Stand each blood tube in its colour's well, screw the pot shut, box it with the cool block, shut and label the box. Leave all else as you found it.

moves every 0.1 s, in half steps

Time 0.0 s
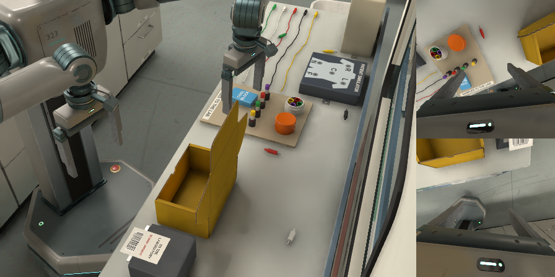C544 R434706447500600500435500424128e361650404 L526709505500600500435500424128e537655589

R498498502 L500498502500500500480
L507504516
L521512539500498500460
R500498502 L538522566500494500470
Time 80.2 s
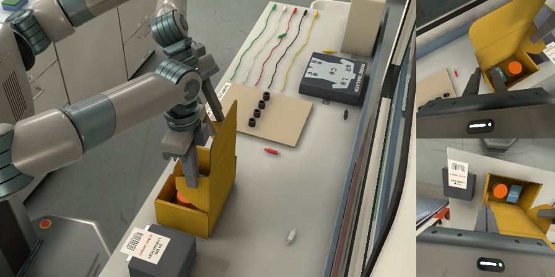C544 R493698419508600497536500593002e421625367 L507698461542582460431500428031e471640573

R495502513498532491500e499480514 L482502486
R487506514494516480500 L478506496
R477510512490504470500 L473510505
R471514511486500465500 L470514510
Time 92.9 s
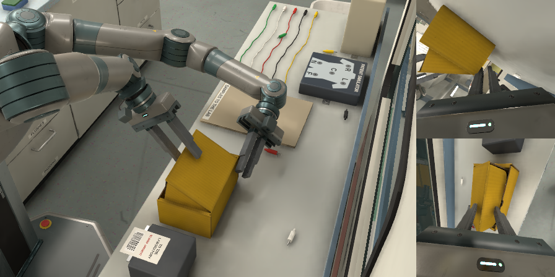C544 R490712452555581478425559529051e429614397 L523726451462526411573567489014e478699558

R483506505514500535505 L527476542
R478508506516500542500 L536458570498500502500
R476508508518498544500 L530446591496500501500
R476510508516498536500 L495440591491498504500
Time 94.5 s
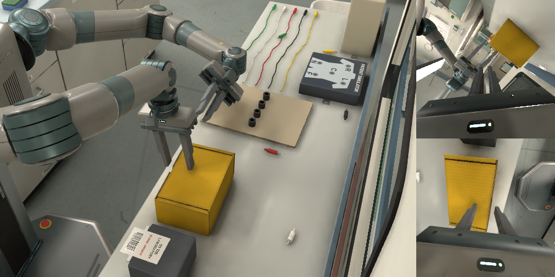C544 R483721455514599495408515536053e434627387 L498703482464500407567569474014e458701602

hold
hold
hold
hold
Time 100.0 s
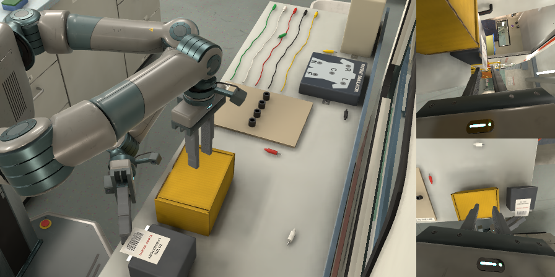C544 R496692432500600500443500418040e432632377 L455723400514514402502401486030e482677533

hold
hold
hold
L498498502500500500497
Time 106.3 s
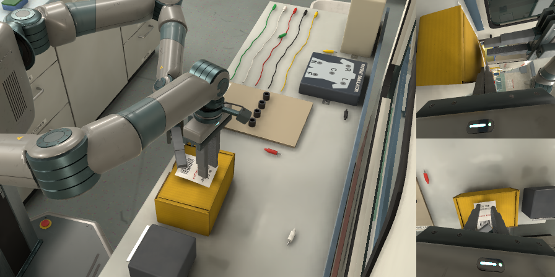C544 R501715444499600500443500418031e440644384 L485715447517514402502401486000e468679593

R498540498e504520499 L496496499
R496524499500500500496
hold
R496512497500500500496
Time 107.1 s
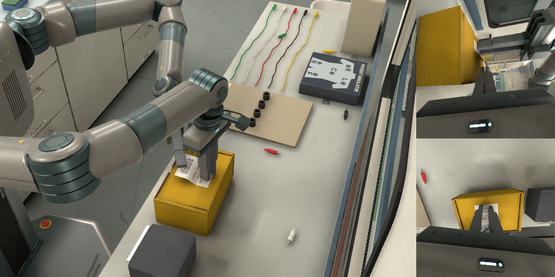C544 R501719444500600501443501418016e440646384 L485715447517513402503401487000e467680593

hold
R496512491498500502497
hold
R496510491498500502497 L498498498500500500500
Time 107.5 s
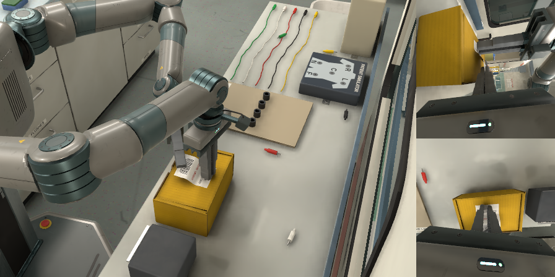C544 R501719444500600501443501418010e440646384 L485715447516513402503401487000e467681593

hold
R496510489496502501497 L500500500
hold
R494510491
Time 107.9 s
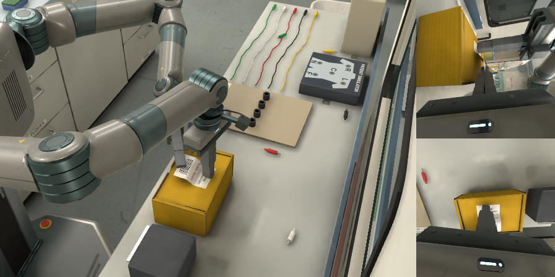C544 R501719445501600501443501418000e440646384 L485715447515513402503401488000e467682594

R494510491498500502500
L500500500502498498513
hold
hold
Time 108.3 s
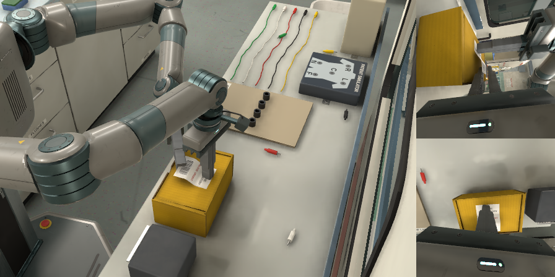C544 R501719444501600501443501418000e440646383 L485715447516513402503401487013e467682594

hold
L495496505
L486496520502498498500
L475494534
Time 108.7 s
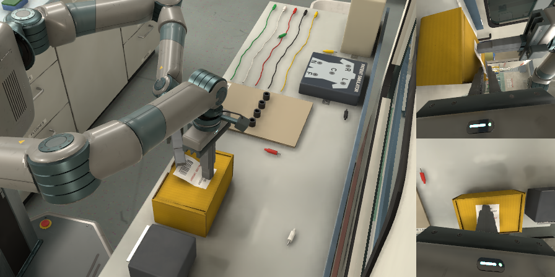C544 R501719444501600501443501418000e440646383 L485715448516513402502401487013e467680594

L467490543
L464482550
L461472556
R497502495 L460462560500500500500
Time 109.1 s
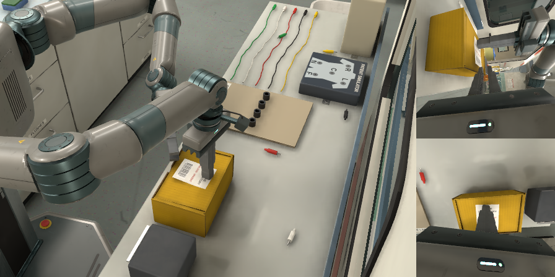C544 R501719444501600500443501418000e440646383 L479712456517514402502401486013e462677602

R494492497 L463458558
R484486501 L471466545
R462484509 L481478527
R453490513
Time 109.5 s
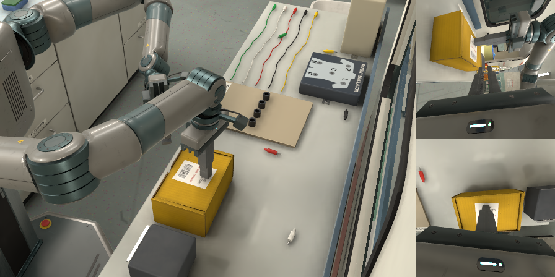C544 R499718444500600500443500418000e439645383 L475707464517514403502401486013e455673611

R459502513
R477512506
R489514502
R494512499 L498498498
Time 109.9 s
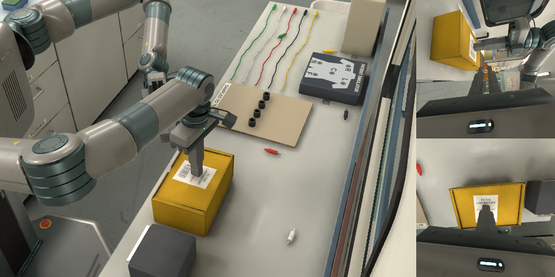C544 R494719446500600500443500418000e438645381 L474707465517514402502401486013e455673611

hold
R494500499
R492490500
R481484505
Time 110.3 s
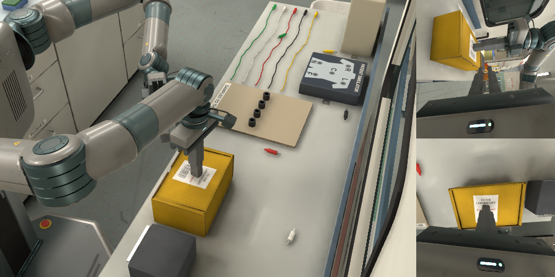C544 R494720446500600500443500418000e438645381 L474707465517514402502401486013e455673612

R461482511
R453490513
R459502511
R476512508
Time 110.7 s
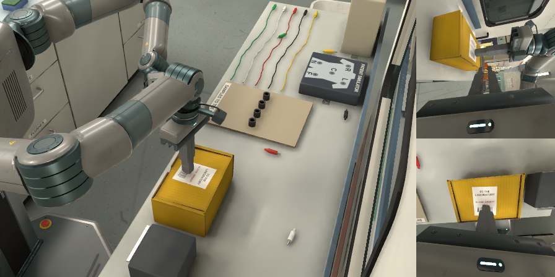C544 R488718448500600500443500418000e437643379 L474707465517514402502401486013e455673611

R489516504
R496516501
hold
hold
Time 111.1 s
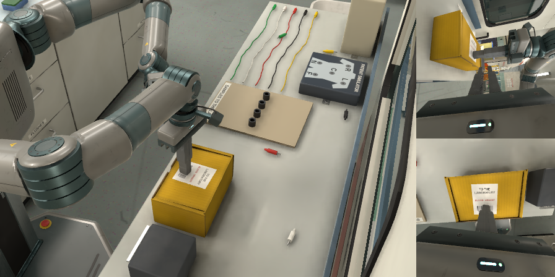C544 R487720449500600500443500418000e437644379 L474707465517514402502401486013e455673611

hold
hold
R496506497 L498498498500500500508
R496508497 L496498497500500500516
hold
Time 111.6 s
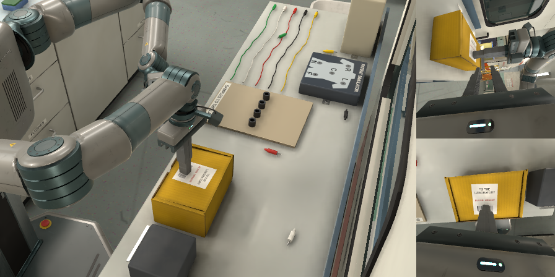C544 R487720449501600500443500418000e437644379 L474707465517514402502401486029e455673611

R496504497 L496498497500500500508
R496482499e499488506
R495454495500500502512 L498498498500500500508
R487420481
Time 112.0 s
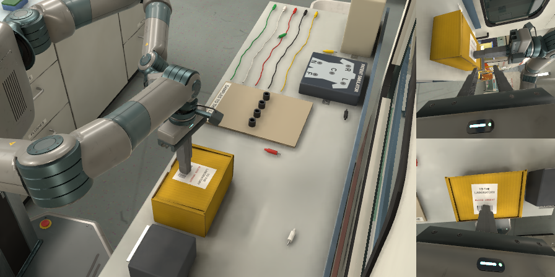C544 R487718448500600500443500418009e437642379 L474707465517514402502401486045e455673611

R476400463500500500525 L496496499500500500509
R461402438
R451414417500500500522 L496498497500500500508
R443424404e435464423
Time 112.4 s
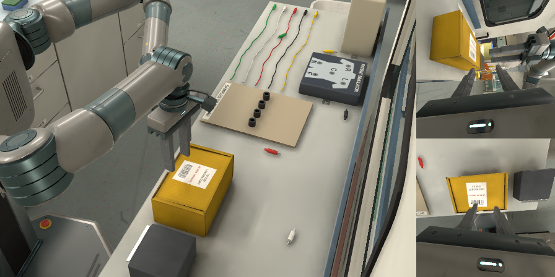C544 R482703440500600500443500418057e430635372 L474706465517514402502401487062e455673611

R443430402500500500513e431470422 L498498498500500500508
R447438413e437476433 L498498500
R457450429e449484448
R472468454500500502500
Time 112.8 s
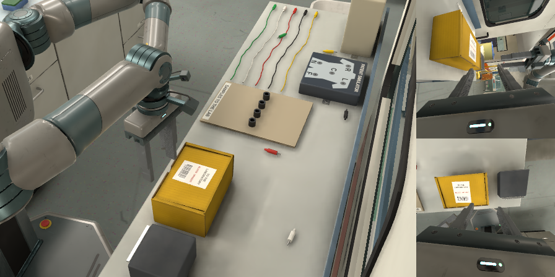C544 R474692426501600500443501418070e419630360 L474707465517514402502401487070e454674612

hold
hold
hold
hold
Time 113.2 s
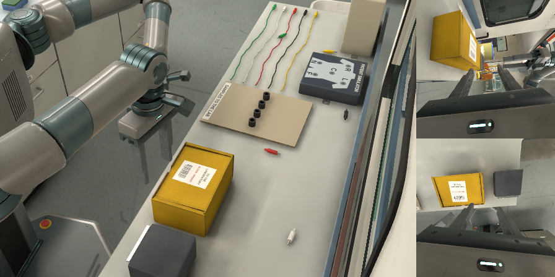C544 R472691423500600500443500418070e417629358 L474707465517514402503401487070e454674612

R496498499
hold
hold
hold
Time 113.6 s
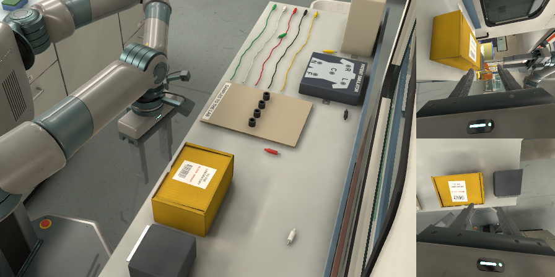C544 R472690423500600500443500418070e417629358 L474707465517514402503401487070e454674612

hold
hold
hold
hold
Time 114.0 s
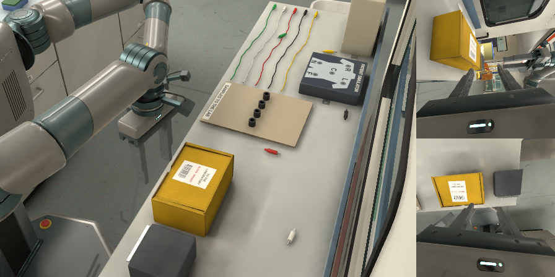C544 R472690423500600500443500418070e417629358 L474707465517514402503401487070e454674612

done
